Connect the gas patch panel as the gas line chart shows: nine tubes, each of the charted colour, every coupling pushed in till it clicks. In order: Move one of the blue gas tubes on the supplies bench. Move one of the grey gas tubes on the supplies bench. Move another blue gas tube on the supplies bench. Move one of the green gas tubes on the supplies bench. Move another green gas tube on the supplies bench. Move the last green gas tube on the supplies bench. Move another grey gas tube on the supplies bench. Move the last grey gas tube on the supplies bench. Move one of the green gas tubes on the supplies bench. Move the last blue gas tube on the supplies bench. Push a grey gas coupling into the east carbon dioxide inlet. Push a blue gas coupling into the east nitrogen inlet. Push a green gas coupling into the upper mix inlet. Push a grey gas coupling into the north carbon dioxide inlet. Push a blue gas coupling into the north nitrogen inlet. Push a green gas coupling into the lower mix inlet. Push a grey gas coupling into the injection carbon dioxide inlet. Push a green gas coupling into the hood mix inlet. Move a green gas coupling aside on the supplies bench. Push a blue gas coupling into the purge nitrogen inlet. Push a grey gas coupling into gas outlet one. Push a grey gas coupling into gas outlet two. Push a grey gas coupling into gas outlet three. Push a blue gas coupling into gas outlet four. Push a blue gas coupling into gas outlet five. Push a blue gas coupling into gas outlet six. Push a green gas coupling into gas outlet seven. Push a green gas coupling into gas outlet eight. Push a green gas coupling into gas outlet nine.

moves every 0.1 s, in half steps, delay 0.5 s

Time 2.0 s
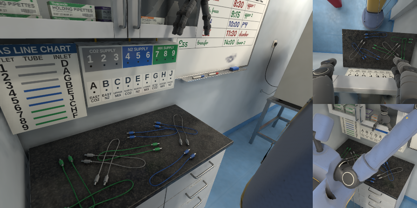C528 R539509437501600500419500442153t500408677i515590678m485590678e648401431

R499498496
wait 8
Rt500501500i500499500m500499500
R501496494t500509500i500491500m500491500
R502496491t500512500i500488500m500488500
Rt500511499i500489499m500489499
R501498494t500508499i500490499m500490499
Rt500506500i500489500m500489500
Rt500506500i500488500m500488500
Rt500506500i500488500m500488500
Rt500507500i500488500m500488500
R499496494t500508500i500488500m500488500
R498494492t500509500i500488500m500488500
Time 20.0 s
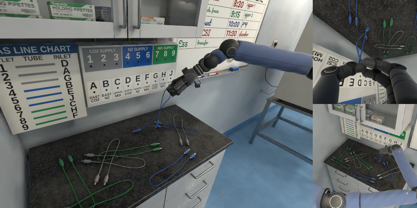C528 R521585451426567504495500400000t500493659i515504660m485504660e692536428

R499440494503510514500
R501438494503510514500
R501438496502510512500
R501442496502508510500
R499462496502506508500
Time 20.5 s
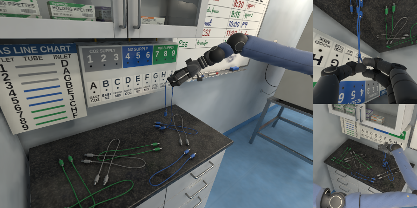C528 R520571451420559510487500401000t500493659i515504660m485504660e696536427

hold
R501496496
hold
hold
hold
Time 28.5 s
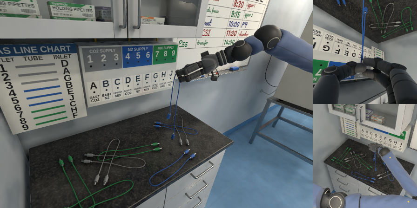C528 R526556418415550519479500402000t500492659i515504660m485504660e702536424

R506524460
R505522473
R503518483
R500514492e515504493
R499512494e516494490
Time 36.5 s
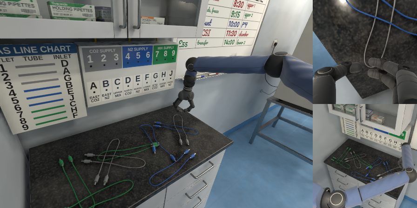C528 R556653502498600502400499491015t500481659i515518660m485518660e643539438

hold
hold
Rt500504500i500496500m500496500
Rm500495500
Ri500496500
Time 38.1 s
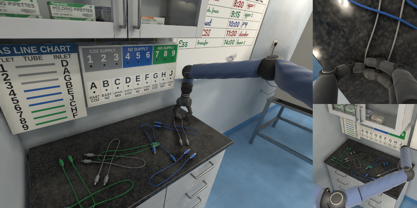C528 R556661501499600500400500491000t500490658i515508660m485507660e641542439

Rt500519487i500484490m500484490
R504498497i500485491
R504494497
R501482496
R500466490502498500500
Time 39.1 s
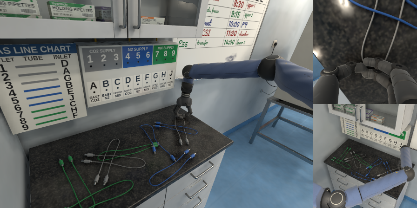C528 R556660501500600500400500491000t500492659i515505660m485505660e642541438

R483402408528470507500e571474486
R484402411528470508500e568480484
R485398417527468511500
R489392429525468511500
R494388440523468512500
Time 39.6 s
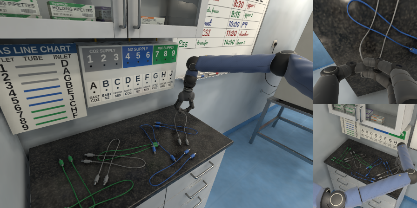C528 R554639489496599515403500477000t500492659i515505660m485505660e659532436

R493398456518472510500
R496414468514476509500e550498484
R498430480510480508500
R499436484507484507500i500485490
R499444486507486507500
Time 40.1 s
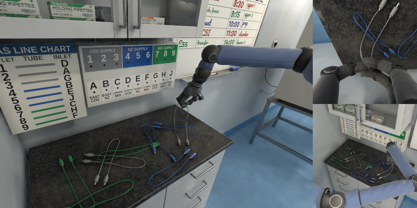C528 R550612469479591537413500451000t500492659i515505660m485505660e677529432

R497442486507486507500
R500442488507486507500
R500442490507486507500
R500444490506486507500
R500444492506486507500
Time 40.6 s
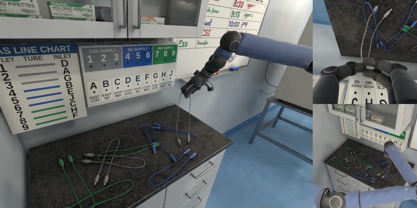C528 R550593463465584541424500435000t500492659i515505660m485505660e687529429

R500446492505486505500
R500446492505486505500
R501446494506488507500e526506488
R503446495506488507500e528506488
R503442493506486507500
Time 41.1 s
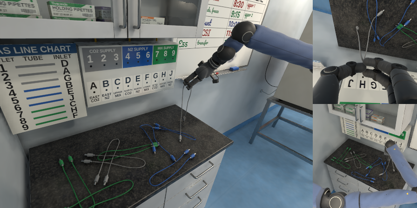C528 R549578460455579541433500426000t500492659i515505660m485505660e693531427

R501438494506484507500
R501440496504486507500
R502444498504488507500
R501464496503492505500
hold
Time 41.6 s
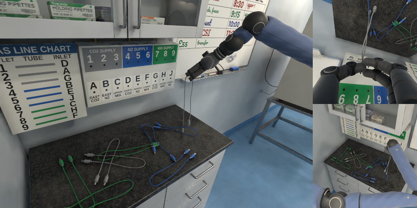C528 R549565460446575539442500418000t500492659i515505660m485505660e698531425

hold
hold
hold
hold
hold
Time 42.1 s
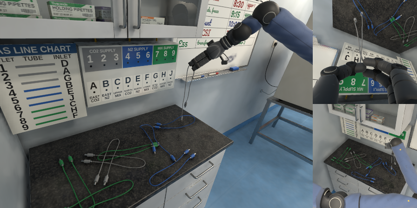C528 R549553459438571535451500413000t500492659i515505660m485505660e701532424

hold
hold
hold
hold
hold
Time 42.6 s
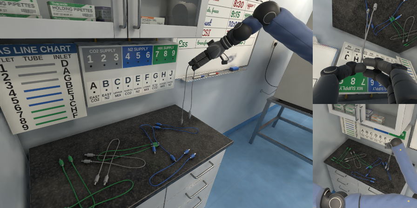C528 R549553459438570535451500413000t500492659i515505660m485505660e701532424

hold
hold
hold
hold
hold
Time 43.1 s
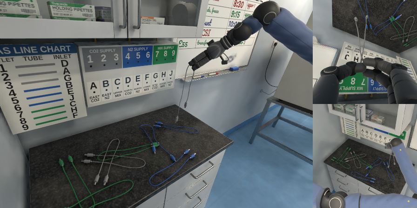C528 R549553459438570535451500413000t500492659i515505660m485505660e701532424

hold
hold
hold
hold
hold
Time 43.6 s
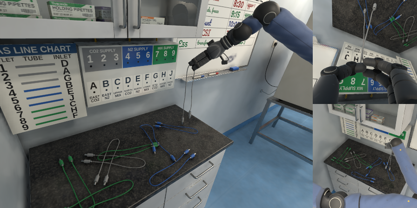C528 R549553459438570535451500413000t500492659i515505660m485505660e701532424

hold
hold
hold
hold
hold
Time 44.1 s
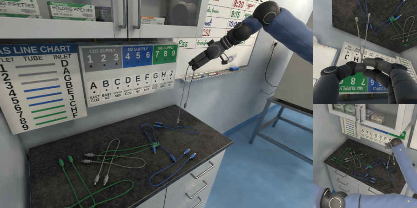C528 R549553459438570535451500413000t500492659i515505660m485505660e701532424

hold
hold
hold
hold
hold
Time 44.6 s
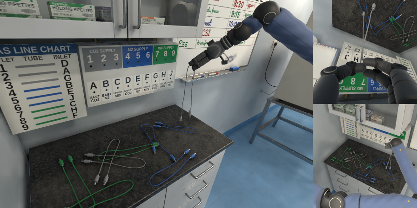C528 R549553459438570535451500413000t500492659i515505660m485505660e701532424

hold
hold
hold
hold
hold
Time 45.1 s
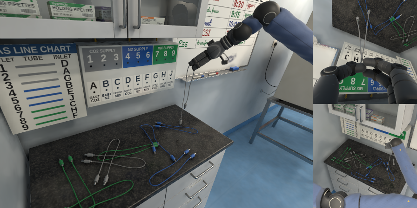C528 R549553459438570535451500413000t500492659i515505660m485505660e701532424

hold
hold
hold
hold
hold
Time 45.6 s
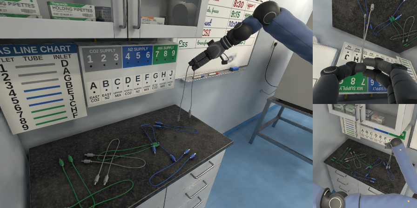C528 R549553459438570535451500413000t500492659i515505660m485505660e701532424

hold
hold
hold
hold
hold
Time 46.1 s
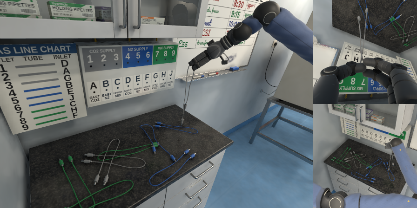C528 R549553459438570535451500413000t500492659i515505660m485505660e701532424

hold
hold
hold
hold
hold
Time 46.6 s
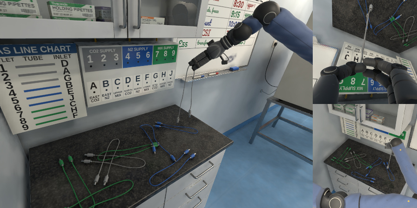C528 R549553459438570535451500413000t500492659i515505660m485505660e701532424

hold
hold
hold
hold
hold
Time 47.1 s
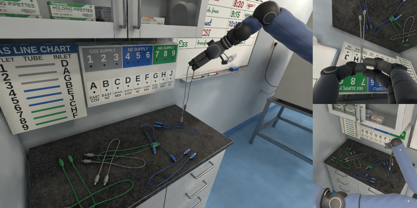C528 R549553459438570535451500413000t500492659i515505660m485505660e701532424

hold
hold
hold
hold
R502496489500500498500
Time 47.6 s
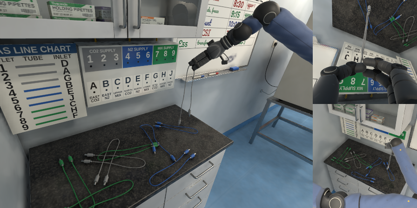C528 R549553459438570535451500413000t500492659i515505660m485505660e701532424

R503496483499498496500
R505496474499498496500
R509496465497498495500
R513496454494498493500
R513494446494496491500
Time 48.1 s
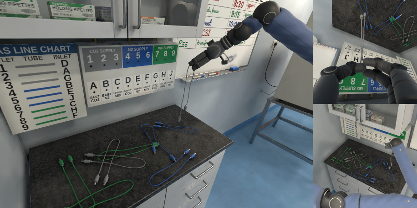C528 R549553459438571535451500413000t500492659i515505660m485505660e701532424

R516496440494496489500
R517496435493496487500e496482499
R515496442493496487500e496480499
R512494449496496489500e498480498
R511498455496498491500e501480496
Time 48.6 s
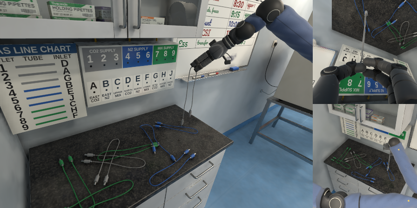C528 R552553451441574532452500412000t500492659i515505660m485505660e700530424

R512500451494498491500e508472490
R515504446494496489500e510468488
R515506442494496489500e508466488
R515512442494496489500e506472489
R513518446494496489500e505482493
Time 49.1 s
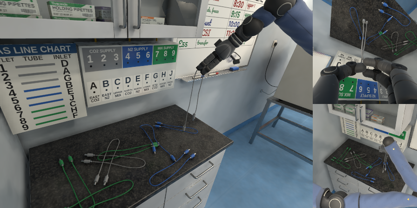C528 R556553437447581527455501411000t500492659i515505660m485505660e699524423

R512524457496498491500e504494497
R508528468497498495500e504506499
R505532476497498496500
R502540489497498496500
R497552505497496495500
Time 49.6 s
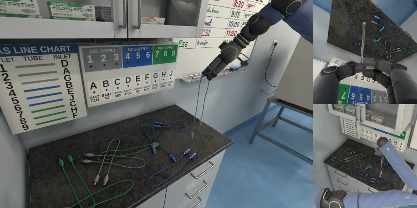C528 R560556424454586522458500409000t500492659i515505660m485505660e700515420

R491566524496492493500
R485574544496486493500
R477578566498478492500e496530511
R470578584499470494500e487516509
R462576594501466494500e470506514
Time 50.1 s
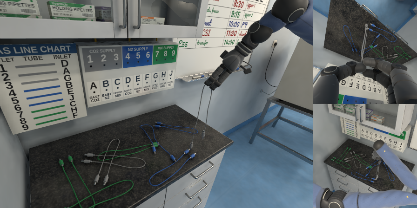C528 R562566419458589519459500409000t500492659i515505660m485505660e699517421

R458578594503464493500e457500519
R453582589505464493500
R451588581509464494500
R449592572514466497500
R448596564516468499500e433502522
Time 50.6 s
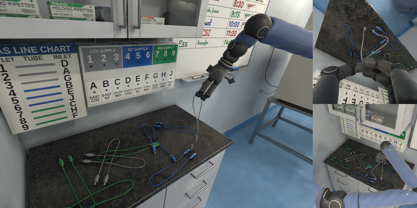C528 R556586434462592509477500403000t500492659i515505660m485505660e693520425

R445598560518470498500e427502521
R443598559518472500500e420506520
R443600559520474500500
R442594563522478499500
R440590567526486497500
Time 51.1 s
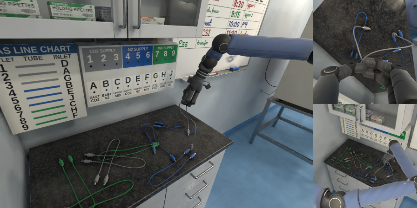C528 R542610456466594502509505401000t500492659i515505660m485505660e675518430

R440582576528496496500
R445572569529502494500
R454562556527504492500e417544511
R467548537523506491500t500515488i500487491m500487491e439558511
R482540522516506490500t500505494i500497496m500497496e455562509
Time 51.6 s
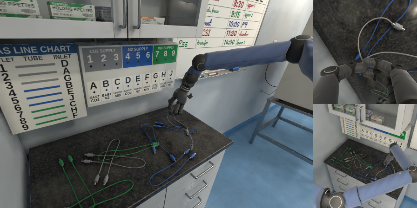C528 R527637473468594508533519407000t500492659i515505660m485505660e652520435

R490524510511504494500t500493499i500509499m500509499e469546506
R495508503t500489500i500513500m500513500e480520502
Rt500488502i500514502m500514502e488506500
Ri500507501m500512502
Rt500498500m500506501
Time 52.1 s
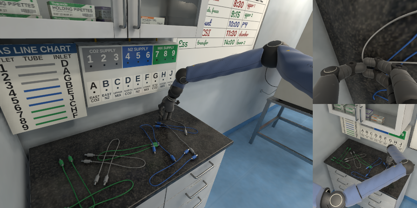C528 R515655488475593528533535412000t500492659i515505660m485505660e633531437

Rm500501500
Rt500501500
R500496500m500498500
Rm500498500
hold
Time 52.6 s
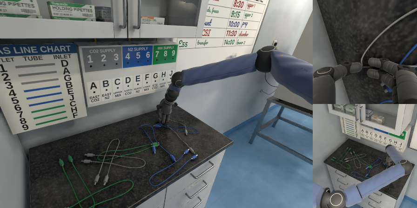C528 R514658489477592531533537413017t500480658i515518660m485520660e631532437

hold
R504478489502502500500m500499500e511514502
R512460479e525514503
R523440465e543502501
R535430452e551484498
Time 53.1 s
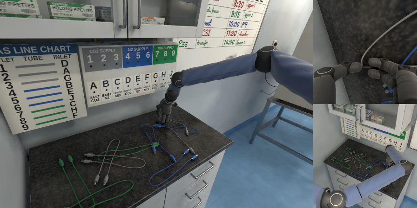C528 R514658489477592531533537413015t500481658i515518660m485519660e631532437

R555426438495506497500e556474495
R574434432491512496500e562478493
R593450436484524491500e560486494
R609466443477534488500e552492493
R613476444473542487500e550498494
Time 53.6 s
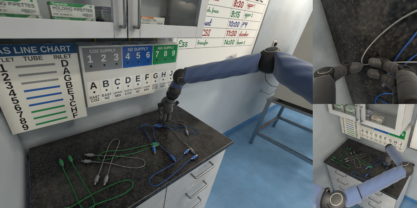C528 R518649485477592532532538413015t500481658i515518660m485518660e640531437

R613480442469546488500e545496493
R600480441469544488500e541492492
R584480444469542490500e537496492
R562482453474534493500e529502494
R540486467481524496500e522498496
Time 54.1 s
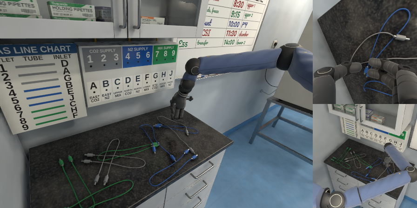C528 R541636469487596525517527405015t500481658i515518660m485517660e658528436

R520492479487514497500e502492498
Re498496500
R501498496
R502498498
hold
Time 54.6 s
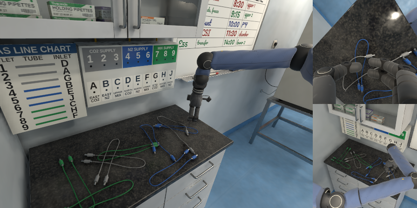C528 R563632456499600504483504401015t500481658i515518660m485517660e669527434

hold
R506510507500504500500
R512526520500508500500
R519544531500512500500
R522554536502516500500
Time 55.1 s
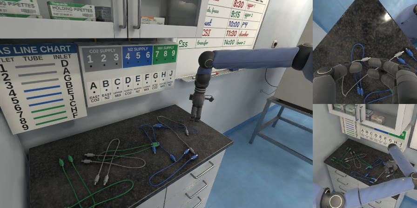C528 R565631455500600500479500402015t500481658i515518660m485517660e669526434

R522564538502518500500e503526504
R519570535502516502500e499526504
R516568527502512502500e497526505
R512564520502510500500e493526506
R508550511e491520504
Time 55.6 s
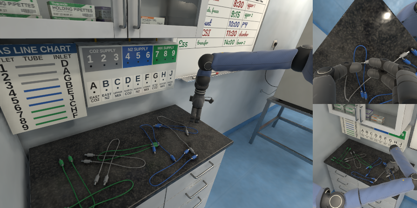C528 R567639460500600499473500404015t500481658i515518660m485517660e670530434

R503536504500502502500e495516503
R502522500e494510501
R502514498e494506501
Re496506501
Ri500500501
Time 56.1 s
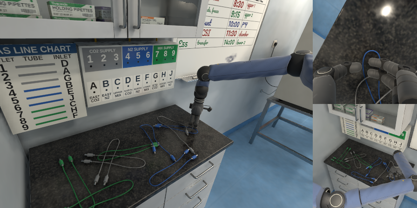C528 R571657469501600500461500408015t500481658i515518660m485517660e668535435

hold
Rt500500501m500501501
hold
R501502496
R499500494t500504501i500496501m500497501
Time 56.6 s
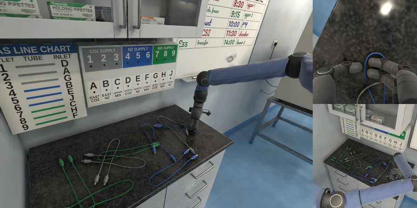C528 R572661469500600500461500408014t500481658i515518660m485517660e668536435

Rm500496501
Rt500504500i500495500m500495500
R501502496t500504500i500495500m500495500
Ri500495500m500495500
Rt500503500i500496500m500495500
Rt500503500i500496500m500496500
Rt500504500i500496500m500495500
Ri500496501
Rt500504500i500496500m500495500
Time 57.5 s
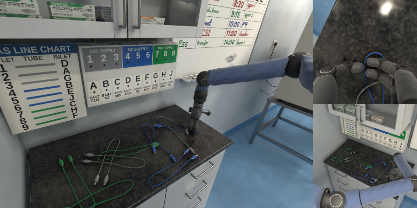C528 R571661469500600500461500408003t500486658i515512660m485511660e668536435

Rt500504500i500495500
Rt500499500i500499500m500499500
Rt500507496i500495497m500494497
Rt500513491i500489493m500489493
Rt500519487i500485491m500485490
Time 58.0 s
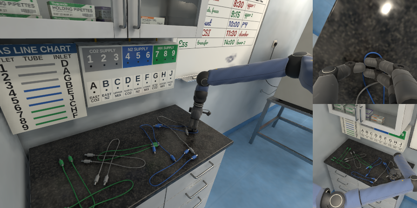C528 R571661469500600500461500408000t500490659i515507660m485506660e668536435

R502498498
R501494496
R499482494m500485491
R495464495
R482444491503502504500i500486491
